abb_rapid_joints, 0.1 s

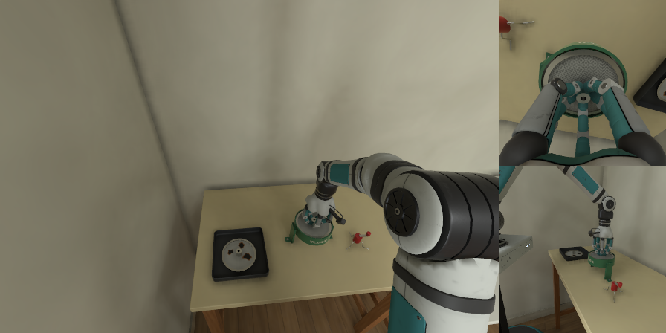R joints -14 25 103 0 52 -65, 573 132 122, 0 0 -100, 19 98 0, 15, tips 0 -13 147, 13 -3 146, 10 13 147, -10 14 147, -14 -4 147. Torso joints 683. Base. Camera 24 216 782, 74 26 -62, 33 -95 0
MoveAbsJ [-14.3,25.3,102.8,0.1,51.9,-65.0], vmax, fine, tool0;
g_MoveTo 15.4;
Set_thumb [0.0,-13.1,146.5];
Set_index [13.3,-3.4,146.2];
Set_middle [10.3,13.1,146.7];
Set_ring [-9.6,14.4,146.8];
Set_little [-14.1,-4.1,146.8];
Set_torso [682.9];
Set_base [0.0,0.0,0.0];

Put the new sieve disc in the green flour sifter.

MoveAbsJ [-14.2,27.0,103.4,0.1,49.4,-65.0], vmax, fine, tool0;
g_MoveTo 0.6;
Set_thumb [0.0,7.1,133.5];
Set_index [-14.5,1.6,125.7];
Set_middle [-10.5,-10.0,124.7];
Set_ring [8.5,-11.2,125.4];
Set_little [13.1,9.6,125.8];
